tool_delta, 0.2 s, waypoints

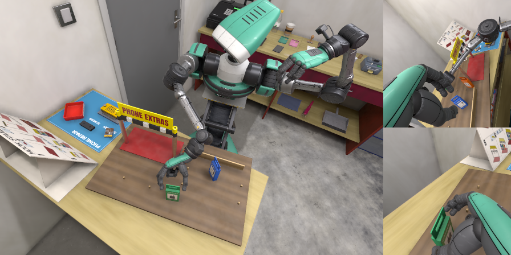R -13 702 309, -2 72 -70, -100 6 8, 68, tips 15 5 125, 24 88 126, 6 88 125, -10 40 66, -22 39 59. L 368 387 590, -26 96 -6, 94 26 20, 24, tips 15 -27 125, 24 -66 126, 6 -66 125, -10 -40 66, -21 -39 60. Base. Camera 808, 6 75 65, 100 -8 0

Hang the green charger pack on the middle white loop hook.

R498499507500500500501t500500500i500500500m500501500r500500500l501500500 L500500500500500500501t500501500i500499500r500500500l500499499 B500500500
